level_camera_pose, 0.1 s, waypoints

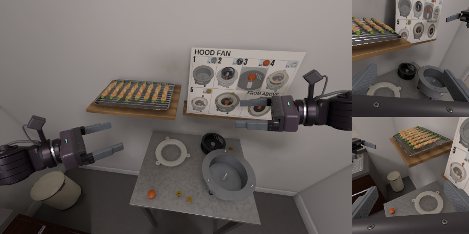R 200 276 304, -85 36 39, 45 11 89, 110. L -193 329 259, 80 22 56, 60 -14 -79, 110. Base. Head 0 44. Camera 776, 0 70 72, 100 0 0
R550569326415536539545511589110 L452582315580522556560486421110 B500500500 E500500

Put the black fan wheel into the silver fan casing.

R546580336422542545559528576110 E500501
